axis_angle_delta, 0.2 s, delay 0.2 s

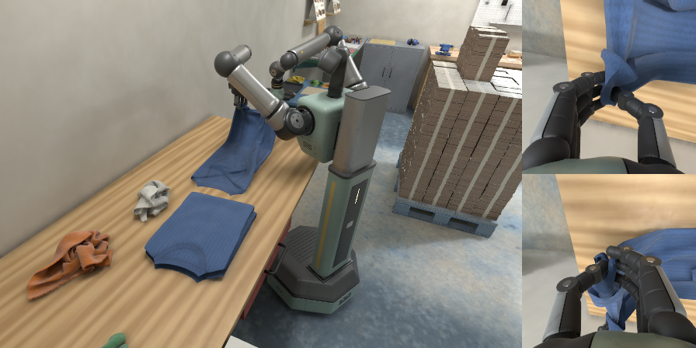R 353 64 1033, 9 -15 -98, -54 82 -18, 5, tips 0 -9 143, 23 6 144, 0 14 147, -23 8 145. L 537 175 1030, 8 -14 -99, -54 83 -16, 7, tips 0 11 143, 23 -11 145, 0 -14 147, -23 -10 145. Base. Camera -768 1047 1635, 65 -52 -55, -60 -80 3

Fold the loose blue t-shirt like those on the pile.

right position: -0.2 0.1 0.1; rotation: -0.70 -0.71 0.05 0.1; gripper: 0.0; thumb: 0.0 0.8 -0.4; index: 0.0 0.0 0.0; middle: 0.0 -0.9 -0.3; ring: 0.0 -0.2 -0.1
left position: -0.1 0.1 0.2; gripper: 0.0; thumb: 0.0 -0.8 -0.3; index: 0.0 0.4 -0.2; middle: 0.0 0.8 -0.2; ring: 0.0 0.2 -0.1
